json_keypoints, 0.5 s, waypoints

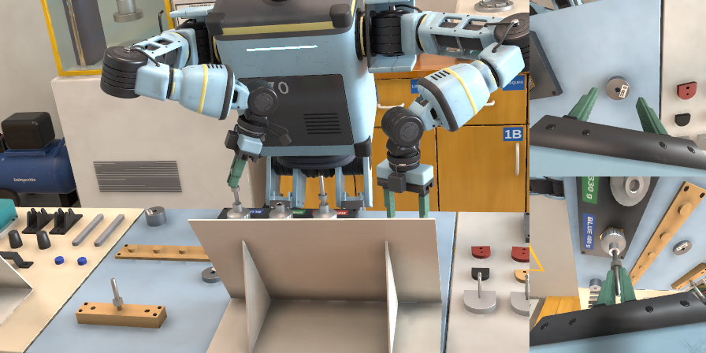R 329 -106 128, 19 -39 -90, 90 44 0, 9. L 385 299 67, 0 0 -100, 39 92 0, 68. Base. Camera 1884 471 862, -87 -28 -41, -25 96 -12
{"right": {"points": [306.6, -58.3, 236.2, 316.2, -112.1, 128.4, 342.4, -99.2, 128.2]}, "left": {"points": [384.8, 299.0, 187.0, 402.3, 339.8, 67.1, 367.4, 258.6, 67.0]}, "base": [0.0, 0.0, 0.000]}

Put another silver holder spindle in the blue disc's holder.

{"right": {"points": [306.6, -59.1, 228.7, 320.3, -110.9, 120.8, 338.5, -101.9, 120.7]}, "left": {"points": [384.7, 299.1, 187.1, 402.2, 339.8, 67.1, 367.3, 258.6, 67.0]}, "base": [0.1, -0.1, 0.000]}
